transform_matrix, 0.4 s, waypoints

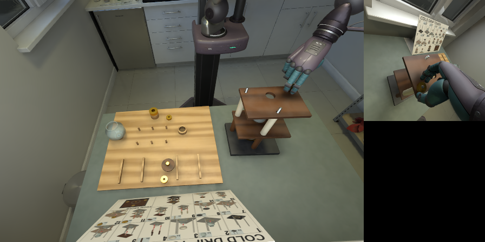R 578 172 280, 0 1 -100, 62 -78 -1, 33, tips 15 23 125, 24 70 125, 6 71 125, -10 40 63, -22 40 56. Base. Camera 957 -191 662, -58 -2 -82, 5 100 -5
matrix: 0.784 0.620 -0.003 0.578 0.620 -0.784 0.007 0.172 0.001 -0.007 -1.000 0.280; gripper: 0.033; thumb: 0.015 0.023 0.125; index: 0.024 0.070 0.125; middle: 0.006 0.071 0.125; ring: -0.010 0.040 0.063; little: -0.022 0.040 0.056
base: 0.000 0.000 0.000

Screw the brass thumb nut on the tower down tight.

matrix: -0.013 1.000 0.000 0.577 1.000 0.013 -0.001 0.172 -0.001 0.000 -1.000 0.281; ring: -0.010 0.041 0.066; little: -0.022 0.040 0.058
base: 0.000 -0.001 0.000
